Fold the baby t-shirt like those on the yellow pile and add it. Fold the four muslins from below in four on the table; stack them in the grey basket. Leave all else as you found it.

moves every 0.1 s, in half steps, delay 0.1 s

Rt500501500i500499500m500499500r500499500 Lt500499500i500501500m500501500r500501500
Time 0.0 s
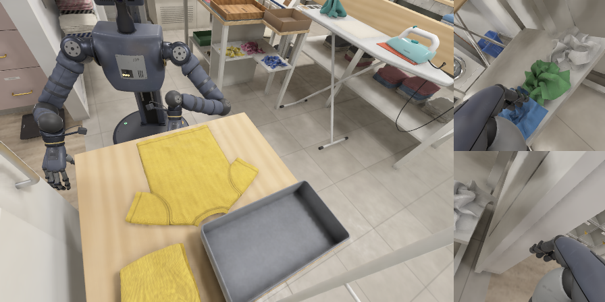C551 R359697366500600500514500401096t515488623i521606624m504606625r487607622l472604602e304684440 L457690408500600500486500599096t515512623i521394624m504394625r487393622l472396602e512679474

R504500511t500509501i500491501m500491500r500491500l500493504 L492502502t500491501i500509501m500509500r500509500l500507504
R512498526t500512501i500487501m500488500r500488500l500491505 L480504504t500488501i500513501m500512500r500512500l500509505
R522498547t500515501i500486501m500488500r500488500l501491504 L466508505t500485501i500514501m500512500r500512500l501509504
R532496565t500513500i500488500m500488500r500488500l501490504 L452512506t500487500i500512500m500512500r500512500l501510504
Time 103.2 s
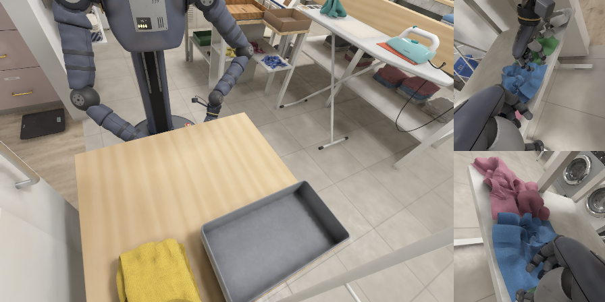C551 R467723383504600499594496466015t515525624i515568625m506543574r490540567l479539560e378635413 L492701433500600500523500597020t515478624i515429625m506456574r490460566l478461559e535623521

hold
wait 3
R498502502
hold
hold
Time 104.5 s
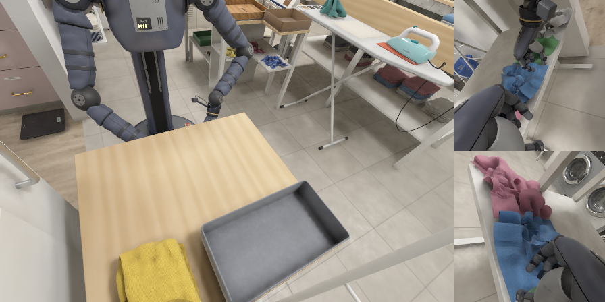C551 R467724383504600499594496466015t515525624i515568625m506543574r490540567l479539560e379635414 L492701433500600500523500597020t515478624i515429625m506456574r490460566l478461559e535623521

R498512500
R500510500
R498510500t500503500i500498500r500500499
Rt501508499i501494499m500500498r500500497l500501498
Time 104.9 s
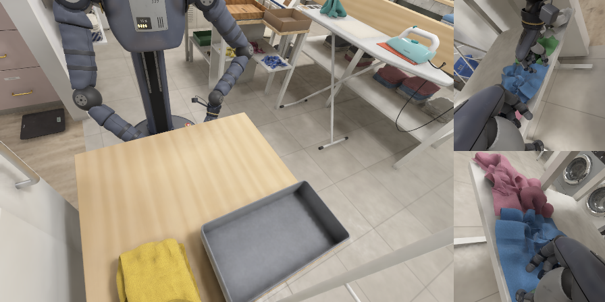C551 R467726383504600499594496466016t515525624i515568625m506543574r490540567l479539560e380635414 L492701433500600500523500597020t515478624i515429625m506456574r490460566l478461559e535623521

Rt501513497i501489497m500500497l501500497
Rt501512497m500500497r500500497l501501497
Rt500505499i500497499m500500497r500500497l501501497
Rt500498501i500502501m500500497r500500497
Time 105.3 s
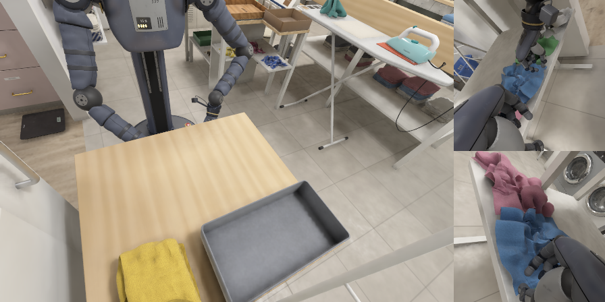C551 R467727383504600499594496466001t515535622i516559623m506543572r490540563l479539557e381635414 L492701433500600500523500597020t515478624i515429625m506456574r490460566l478461559e535623521

Rt501504499i501496499m500500497r500500497l500500498
R500504500t502518493i503482493m500500497r500501498l500501498
R502504500t505531485i506470484m500500497r500501498
R506500499m500500497r500501498l500501498
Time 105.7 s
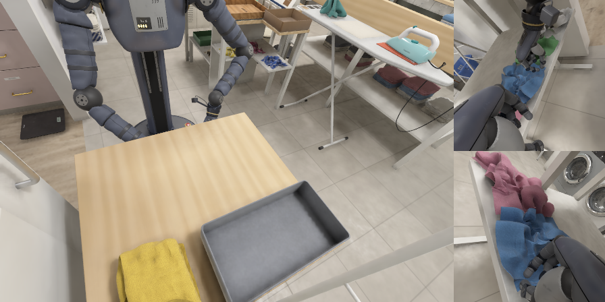C551 R467727383504600499594496466000t516541620i517554622m506543568r490540560l479540554e381635414 L492701433500600500523500597020t515478624i515429625m506456574r490460566l478461559e535623521

R506500499t504527486i506473485r500501498
R505502497t504526486i505475486m500501498r500501498l500501498
R505502497i505474485
R506502499t505528485i506472484m500501498r499501498
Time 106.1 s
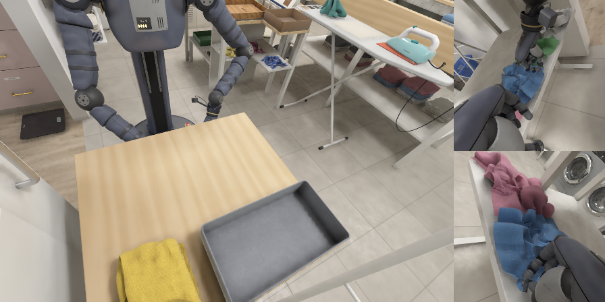C551 R468727383504600499594496466000t515544620i517552622m507544565r490542558l479541552e382635414 L492701433500600500523500597020t515478624i515429625m506456574r490460566l478461559e535623521

Ri506472483m500501499
Rt506528484i506471482
R500502498t506529484i506470482
Rr500501500
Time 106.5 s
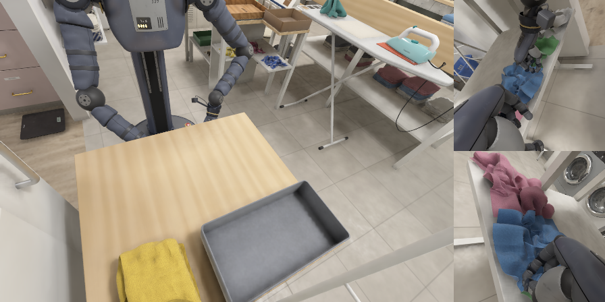C551 R469727383504600499594496466000t514545620i517552623m507545563r490542556l478542551e383634413 L492701433500600500523500597020t515478624i515429625m506456574r490460566l478461559e535623521

hold
R498502500t507530483i507469481
Ri506469480
Rt507531482
R498500500
R496494501
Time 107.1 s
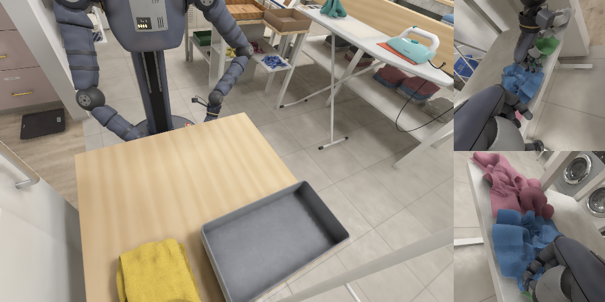C551 R469727383504600499594496466000t513545621i517551623m507545563r490543556l478542551e383634413 L492701433500600500523500597020t515478624i515429625m506456574r490460566l478461559e535623521

R494484501
R495474503i506468479
R495468503
R495466503
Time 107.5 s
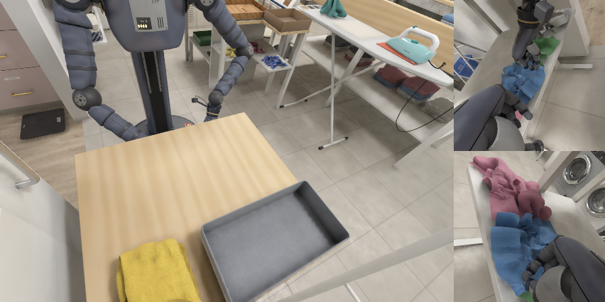C551 R468723383504600499594496466000t512546621i518551623m507545563r490543556l478542551e380635414 L492701433500600500523500597020t515478624i515429625m506456574r490460566l478461559e535623521

R495470503t503495503i498504502m500498508r500497507l501497506
R495478503t504497503i499502502m500498511r500497510l501497509
R496486501i499500502
Ri500496500
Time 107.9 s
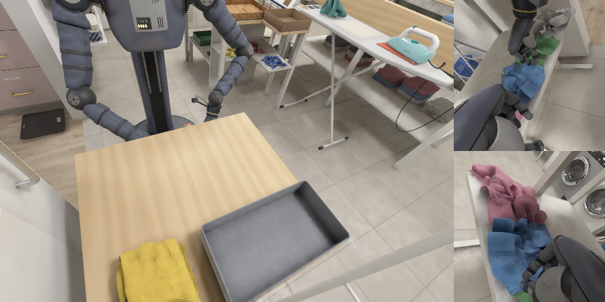C551 R467717384504600499594496466000t514541624i516554626m507543572r490540564l479539558e375635414 L492701433500600500523500597020t515478624i515429625m506456574r490460566l478461559e535623521

R500498500t502515494i503484493m500501500r500500499l500500499
Rt504531485i506469483m500500497r500500497l500500497
Rt504529486i506473485l501500497
Rt504519492i504482491m500500497r500500497l501501497
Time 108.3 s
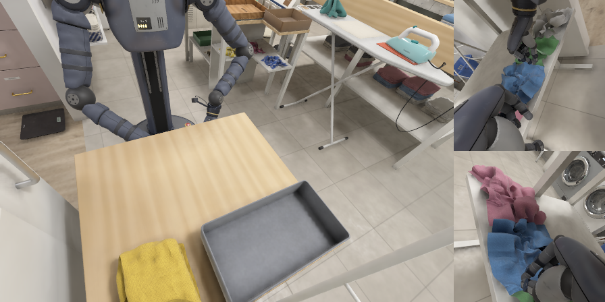C551 R467716384504600499594496466000t513544623i517551625m507543572r490540564l479539557e374634414 L492701433500600500523500597020t515478624i515429625m506456574r490460566l478461559e535623521

Rt504514494i503487494m500500498
Rt503503498i501500500m499499506r500499501l500500499
Rt501481503i500526504m499503528r500498521l502496508
Rt498457503i500547501m498534550r498517550l501501533
Rt501452501i503546497m498558545r495553556l497529551
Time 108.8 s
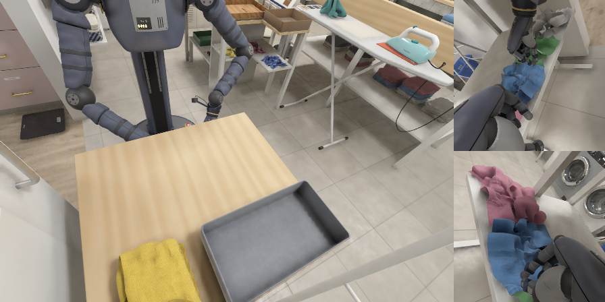C551 R467716384504600499594496466000t514541623i519558627m506541581r490537568l480538557e374634414 L492701433500600500523500597020t515478624i515429625m506456574r490460566l478461559e535623521

Rt501461496i503528495r498562535l489559539
Rt502480496i502513496m501528504r500544509l491557514
Rt501491498m500514500r501518499l497534496
Rr500510498l501511495
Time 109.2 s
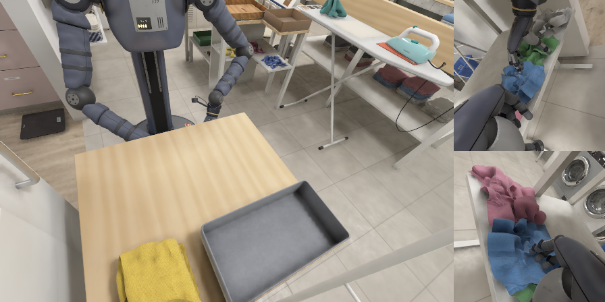C551 R467716384504600499594496466096t514490623i521605624m504598626r487596623l472589609e374634414 L492701433500600500523500597020t515478624i515429625m506456574r490460566l478461559e535623521

Rm500505500r500507499l501508496
Ri499499501 Lt500502501i500497501m500500502
Lt500511502i501488502m499500514r500501505l501501502
Lt500522501i500476501m498484537r499495532l501502519
